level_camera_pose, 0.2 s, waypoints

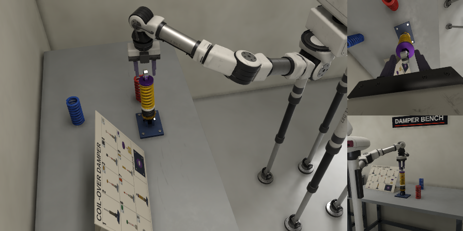R -105 863 1022, 0 100 0, 99 0 11, 50. Base. Camera 1937, 0 73 68, 100 0 0
R474716505500600500599500511050 B500500500

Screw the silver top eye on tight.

R474714505
